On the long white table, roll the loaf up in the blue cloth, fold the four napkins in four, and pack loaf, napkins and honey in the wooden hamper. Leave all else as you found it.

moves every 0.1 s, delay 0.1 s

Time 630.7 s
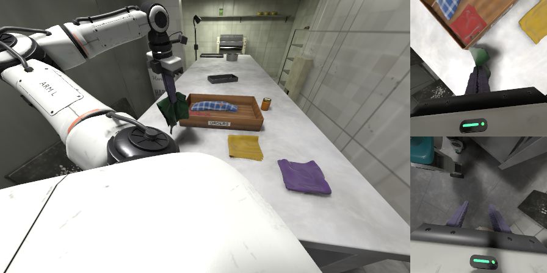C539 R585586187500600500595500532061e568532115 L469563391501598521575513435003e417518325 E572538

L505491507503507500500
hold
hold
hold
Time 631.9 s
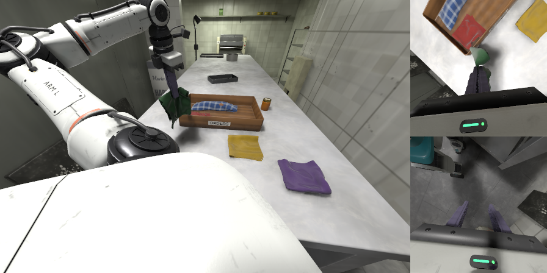C539 R585586187500600500595500532061e568532115 L470560394503597524569516430003e418518327 E572538

hold
hold
hold
hold
L504496508502505502500
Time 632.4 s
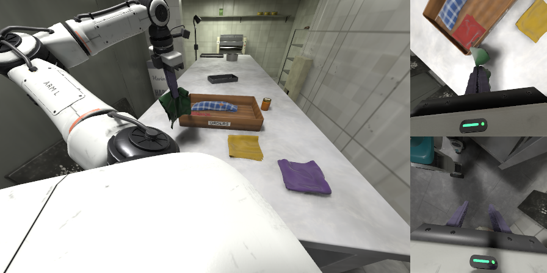C539 R585586187500600500595500532061e568532115 L470560394503597524569516430003e418518327 E572538

L508492515505510504500
L510491518506512504500
L510491517506512503500
L510490517506512503500
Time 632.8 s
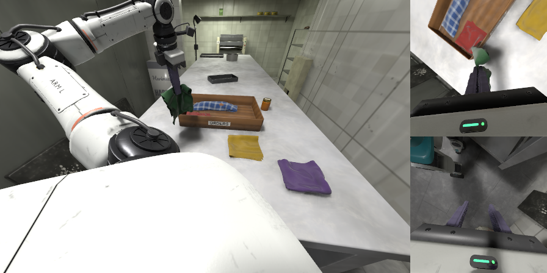C539 R585586187500600500595500532061e568532115 L473557399502596529560523423003e421517330 E572538

L509490517506512504500
L510491517505511504500
L510491517506511504500
L510491517506512503500
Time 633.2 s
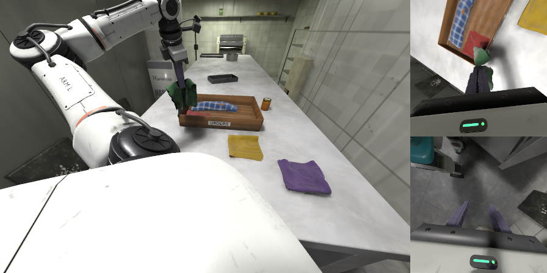C539 R585586187500600500595500532061e568532115 L477553406502593537544532416003e424517334 E572538

L509491518506512503500
L510494520506510504500
L510497523507509504500
L510499526507508504500
